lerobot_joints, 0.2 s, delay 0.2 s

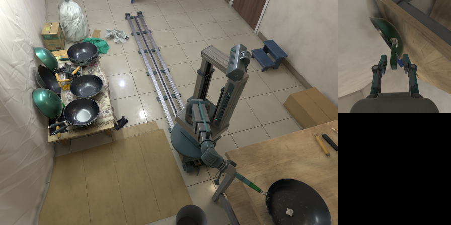R joints -47 117 83 79 61 -77 -116, 349 606 655, -34 88 -33, -35 -44 -82, 40. Torso joints 214. Base. Camera 997 644 1827, -43 -43 -79, -75 66 5
{"j1.pos": -47.1, "j2.pos": 117.3, "j3.pos": 82.5, "j4.pos": 79.4, "j5.pos": 60.6, "j6.pos": -77.4, "j7.pos": -115.7, "grip.pos": 42, "t1.pos": 213.8, "forward.pos": 0.0, "left.pos": 0.0, "turn_left.pos": 0.0}

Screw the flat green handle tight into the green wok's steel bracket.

{"j1.pos": -47.1, "j2.pos": 117.3, "j3.pos": 82.5, "j4.pos": 79.4, "j5.pos": 60.6, "j6.pos": -77.4, "j7.pos": -115.7, "grip.pos": 0, "t1.pos": 213.8, "forward.pos": -0.1, "left.pos": -0.2, "turn_left.pos": 0.0}
